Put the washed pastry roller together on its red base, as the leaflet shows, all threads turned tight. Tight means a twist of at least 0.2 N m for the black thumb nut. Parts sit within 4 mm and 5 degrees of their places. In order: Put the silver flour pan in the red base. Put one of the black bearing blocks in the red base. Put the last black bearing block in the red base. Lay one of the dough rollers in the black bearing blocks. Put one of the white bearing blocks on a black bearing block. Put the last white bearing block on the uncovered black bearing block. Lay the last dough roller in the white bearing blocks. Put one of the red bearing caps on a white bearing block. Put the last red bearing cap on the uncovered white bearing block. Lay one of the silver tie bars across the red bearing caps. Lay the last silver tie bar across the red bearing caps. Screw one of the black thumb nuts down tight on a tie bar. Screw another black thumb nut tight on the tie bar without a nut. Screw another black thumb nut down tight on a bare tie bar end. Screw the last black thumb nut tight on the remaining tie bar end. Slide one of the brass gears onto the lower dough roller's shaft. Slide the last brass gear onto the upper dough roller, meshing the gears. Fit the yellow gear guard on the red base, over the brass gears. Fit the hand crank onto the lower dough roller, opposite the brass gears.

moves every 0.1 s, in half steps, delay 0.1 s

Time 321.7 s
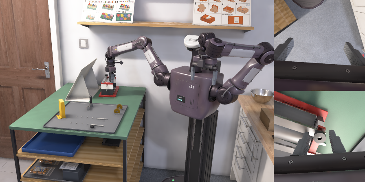C520 R445665774501600500548499412042e510578726 L584604582500600500574500433110e659566585

R504498499501398502500
R503498501500400500500
R503498501500400500500
R503498501498400501500
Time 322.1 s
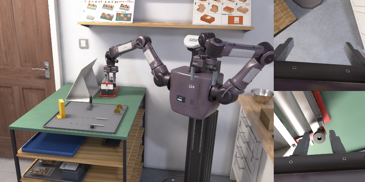C520 R445666774501600500596499472042e509576721 L584604582500600500574500433110e659566585

R504498501498400501500e487496479
R503498501501400502500
R502498499501400502500
R502498499500400500500
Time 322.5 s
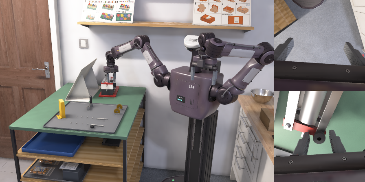C520 R445666774500600500588500548042e506575717 L584604582500600500574500433110e659566585

R502498499498400501500
R503498501498400501500
R504498501500398500500
R503498501500398500500
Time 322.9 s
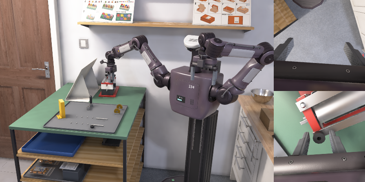C520 R445666774501600500528500596042e502575714 L584604582500600500574500433110e659566585

R502498499498424501500
R504500499498464501500
R504498501
hold
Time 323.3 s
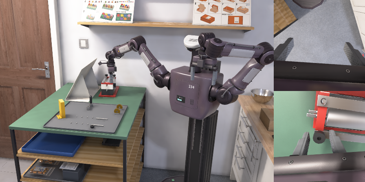C520 R445666774501600500482500598042e500577713 L584604582500600500574500433110e659566585

R503498501500502500460
R502498499500502500460
R502498499500500500460
R502498499501500502462
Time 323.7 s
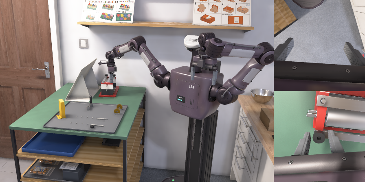C520 R445666774501600500483500599031e500577713 L584604582500600500574500433110e659566585

R503498501
hold
R503498501500524500500
R503498501500564500500
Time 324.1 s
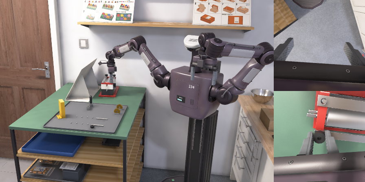C520 R445666774500600500485500599024e500577713 L584604582500600500574500433110e659566585

R503498501500590500500
R503498501500598500500
R503498501500600500500
R503498501500598500500
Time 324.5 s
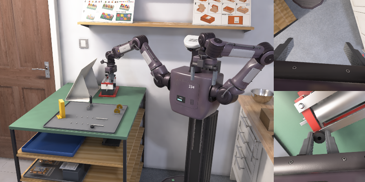C520 R445666774500600500551500586024e503575715 L584604582500600500574500433110e659566585

R503498501500598500500
R503498501500600500500
R503498501500576500500
R503498501500534500500
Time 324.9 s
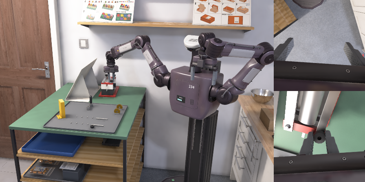C520 R445666774500600500596500528024e507575718 L584604582500600500574500433110e659566585

hold
hold
R503498501502544499500
R503498501502588499500e503504509
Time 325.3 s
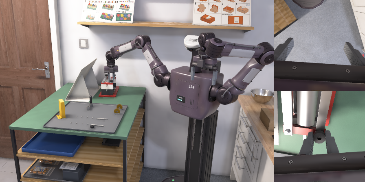C520 R445666774500600500599500515024e507575719 L584604582500600500574500433110e659566585

R503498501500602500500
R503498501500604500500
R503498501500604500500
R503498501500602500500
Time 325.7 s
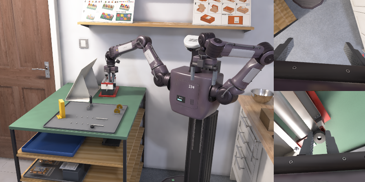C520 R445666774500600500580500440024e509576722 L584604582500600500574500433110e659566585

R503498501500602500500
R503498501500604500500e501514516
R503498501500604500500
R503498501500604500500
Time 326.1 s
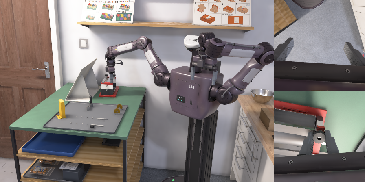C520 R445666774500600500513500401024e511579727 L584604582500600500574500433110e659566585

R503498501500604500500
R503498501500598500500
R503498501500564500500
hold
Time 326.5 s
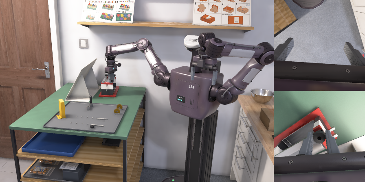C520 R445666774500600500445500416025e511583732 L584604582500600500574500433110e659566585

hold
hold
R504498501500504500510
R504498501500504500508
R504498501500502500500
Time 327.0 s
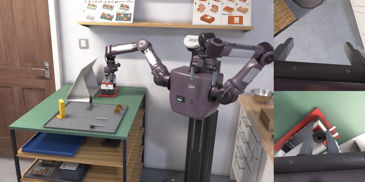C520 R445666774500600500441500419025e511584732 L584604582500600500574500433110e659566585

hold
R502492499
R502480499
R501466496500498500500
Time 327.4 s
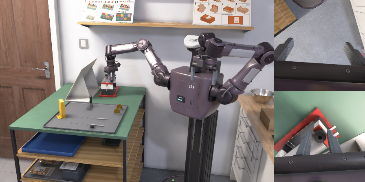C520 R445665774500600500441500419033e511584732 L584604582500600500574500433110e659566585

R499456490500492500500
R496452476500480500500
R489454455500462500500
R481464432500440500500e505462458
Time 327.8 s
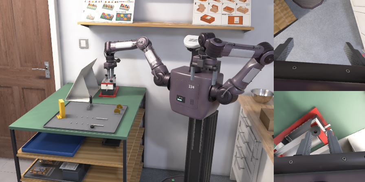C520 R444655770500600500451500413033e510580727 L584604582500600500574500433110e659566585

R477476413500422500500e507464459
R476488403498412501508e506482479
R475498401498410501500e500500500
R476504403498410501500e495510510
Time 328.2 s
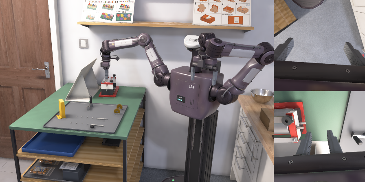C520 R438651750500600500510500400033e512573720 L584605582500600500574500433110e659566585

R478510402500410500500e492506501
R479512401500410500500e488504496
R483514400498410501500e484508497
R484516402498410501500e480506492
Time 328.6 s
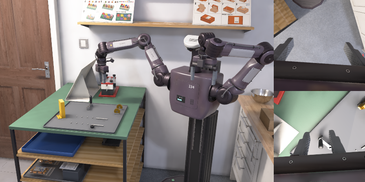C520 R433654728500600500572500430041e510574721 L584604582500600500574500433110e659566585

R484520404500408500500e475508489
R486522403500410500500e471510489
R489522405498410501500e471510484
R491522406498410501500e470508480
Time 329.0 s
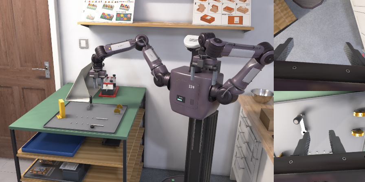C520 R429659706500600500600500493041e505576718 L584604582500600500574500433110e659566585

R495522405498410501500e469508477
R495524405498410501500e464514476
R498526406500410500500e465512472
R498524408500410500500e466512467
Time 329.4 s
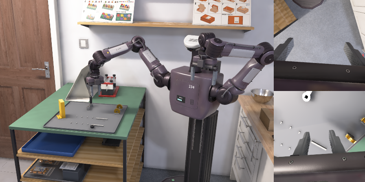C520 R427664684500600500580500559041e498578713 L584604582500600500574500433110e659566585

R503526408498408501500e468510462
R503528408498410501500e469510460
R505526408498410501500e468512454
R507528407498410501500e468518454
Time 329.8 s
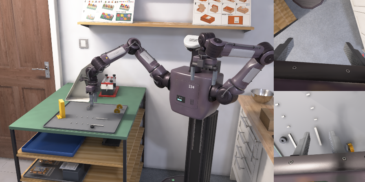C520 R427671663500600500522499597041e491580704 L584604582500600500574500433110e659566585

R507528409498410501500e468520450
R509528408498412501500e466524450
R510528410498414501500e468526448
R511526420498426501500e473526450
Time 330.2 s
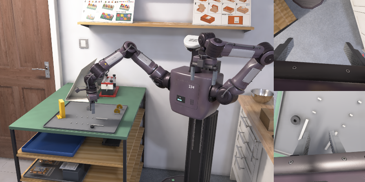C520 R429678643501600500455500589041e484584694 L584604582500600500574500433110e660566585

R509520434499440503500e478526459
R509514453501458502500e485520467
R507508470500478500500
R505504484498490501500
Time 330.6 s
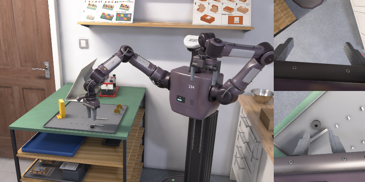C520 R430682629500600501423499564041e479589684 L584604582500600500574500433110e660566585

R503500495
hold
hold
hold
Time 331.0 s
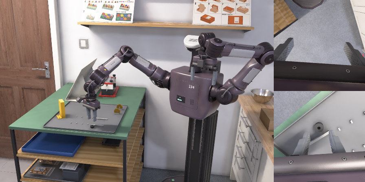C520 R430683628500600500422500562041e479589683 L584604582500600500574500433110e660566585

R503504501
R502514499
R502530499
R503540501
R503538501
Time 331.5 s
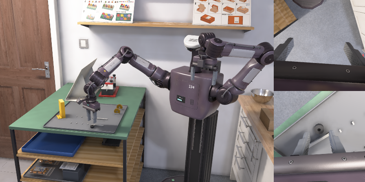C520 R430687628500600500422500562041e478591683 L584604582500600500574500433110e660566585

R503532501
R503522501500500500500
R504514501500500500460
R502506499
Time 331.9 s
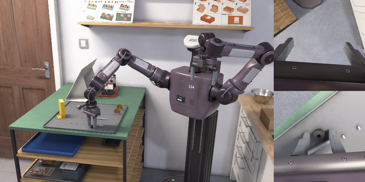C520 R430694628500600500422500562041e476594682 L584604582500600500574500433110e660566585

R503504501
hold
hold
hold
